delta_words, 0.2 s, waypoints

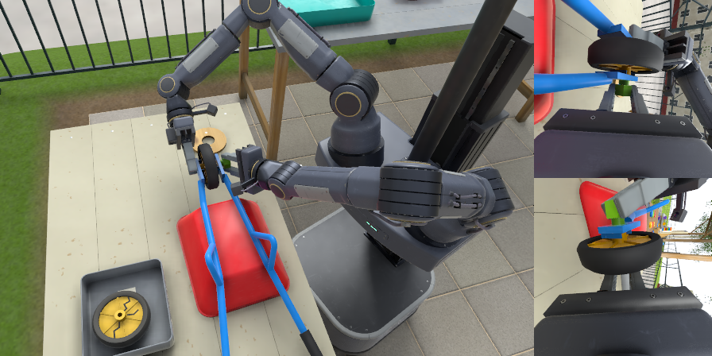R -141 816 682, 29 43 -86, 15 -90 -40, 21. L -53 816 707, -64 46 61, -17 -86 48, 26. Base. Camera 1652, 5 78 63, 100 -6 0

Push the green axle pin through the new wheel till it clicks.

R right 8 down 1 away 1 ccw 1 tipright 1 close 1 L right 2 near 2 ccw 1 close 26 B500500500
